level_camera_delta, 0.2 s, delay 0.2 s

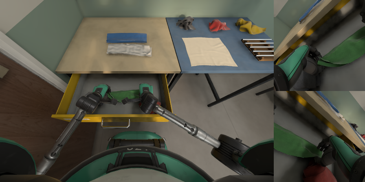R 32 532 261, -1 99 15, 0 -15 99, 29, tips 15 25 124, 21 69 125, 4 69 125, -12 70 122, -28 71 109. L -186 534 256, 1 99 14, 0 14 -99, 27, tips 15 -26 124, 21 -68 125, 4 -68 125, -12 -69 122, -28 -71 110. Base. Head 0 50. Camera 1201, 0 88 47, 100 0 0

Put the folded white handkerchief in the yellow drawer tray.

R497488492494500500511t500494500i500506500m500505500r500505500l500505500 L501492488493500500512t500506500i500494500m500494500r500494500l500494500 B500500500
